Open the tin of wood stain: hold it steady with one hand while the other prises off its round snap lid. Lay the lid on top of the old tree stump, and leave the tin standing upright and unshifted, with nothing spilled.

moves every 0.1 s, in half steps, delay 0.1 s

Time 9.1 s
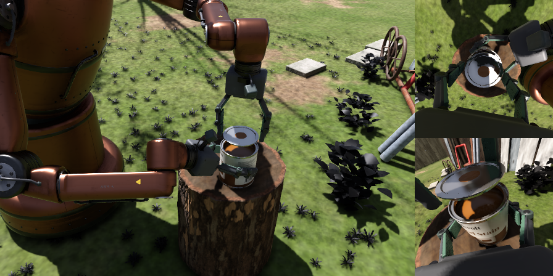C535 R529650433579542545550500413105e391629391 L527624431500600500404500526104e497559516

hold
hold
R499498502500500500533 L489494517
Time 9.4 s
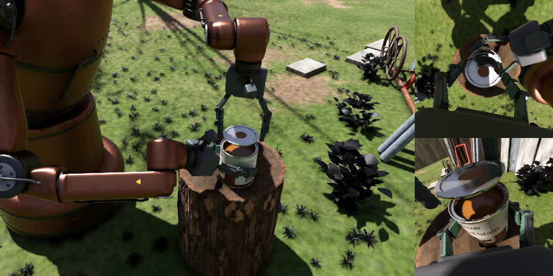C535 R529650433579542545550500413105e391629391 L527624431500600500404500526104e497559516

L479488537
L465484568
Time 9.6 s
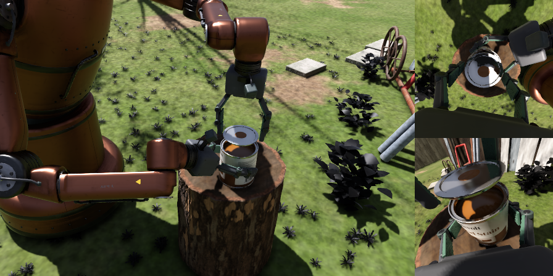C535 R528650433578542546550500414106e391629391 L527624431500600500404500526104e497559516

R500498500 L455484590e536506608
L446492605e530522618
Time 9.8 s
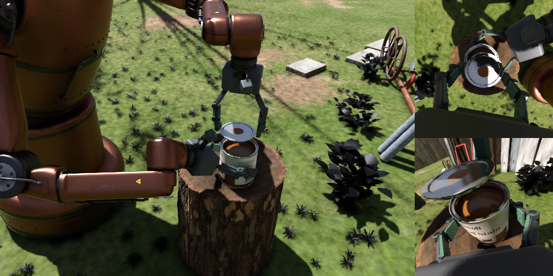C535 R528650433578542546550500414120e391629391 L524622436501600500404501526104e500560523

R497498498 L442508608e507580606
R483490489 L447538596e485620588
